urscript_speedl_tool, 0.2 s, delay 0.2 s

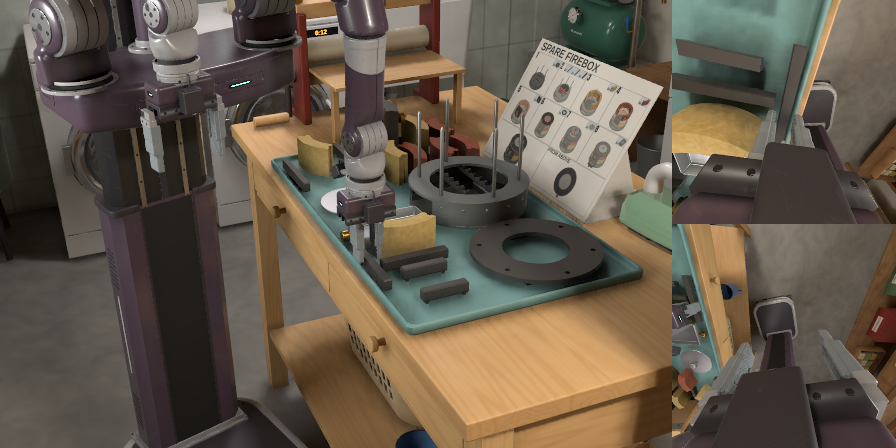R -250 489 1244, 0 100 0, -81 0 -58, 94. L 26 747 1381, 0 100 0, -93 0 -37, 24. Base. Camera 792, -2 45 90, 100 4 0

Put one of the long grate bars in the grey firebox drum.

speedl(in_tool([0.000, 0.000, 0.000, 0.00, 0.00, 0.00]), a=5) # right
rq_move(0) # right
speedl(in_tool([0.000, -0.002, 0.000, 0.00, 0.00, 0.00]), a=5) # left
rq_move(189) # left
set_base([0.000, 0.000, 0.00])
